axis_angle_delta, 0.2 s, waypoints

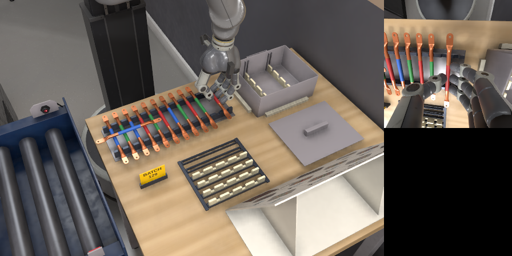R 497 105 897, 0 -10 -100, 3 99 -10, 4, tips 0 -14 175, 30 12 178, 0 13 178, -30 13 178. Base. Camera 1222 -352 1714, -58 30 -75, 47 88 -1

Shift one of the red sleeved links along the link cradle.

position: 0.0 1.6 -0.1; rotation: -0.65 0.75 0.11 0.1; gripper: 0.0; thumb: 0.0 1.5 -0.6; index: 0.0 -0.8 -0.3; middle: 0.0 -0.7 -0.3; ring: 0.0 -0.7 -0.3
base: 0.0 0.0 0.0
